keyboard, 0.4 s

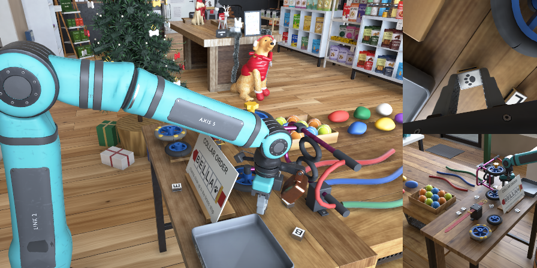R 167 573 703, -1 100 7, 41 -6 91, 31. Camera 598, -1 44 90, 100 1 0

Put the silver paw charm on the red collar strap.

> a14 r78 s12 i2 q8 l1 x31
